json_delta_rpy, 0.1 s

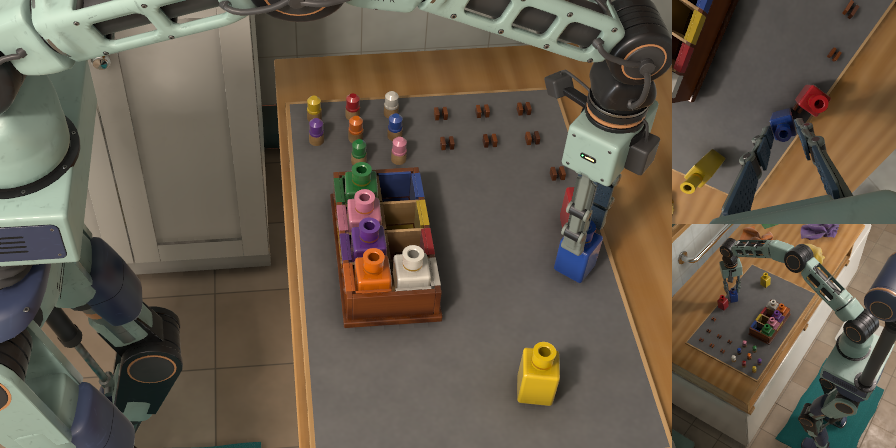R 690 -63 91, 1 0 -100, 67 74 0, 40. Base. Camera 333 -857 1037, 5 65 -76, 100 -8 0

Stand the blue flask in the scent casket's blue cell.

{"arm": {"grip": 0.12}}
